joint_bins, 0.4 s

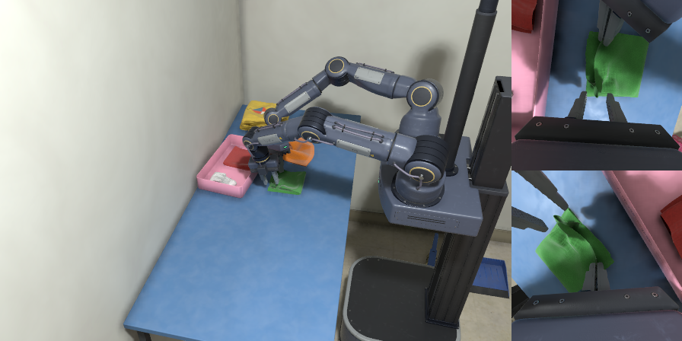R joints 16 82 31 56 -43 64 -34, 572 -115 24, -21 25 -95, 77 -55 -31, 2. L joints -10 86 5 42 -14 68 -67, 583 -1 48, -23 -16 -96, -97 -3 24, 36. Torso joints 591. Base. Camera 223 1352 1159, 24 -76 -60, -96 -27 -3

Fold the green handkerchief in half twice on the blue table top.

128 128 128 128 128 128 128 1 123 111 124 156 124 108 135 84 128 128 128 128
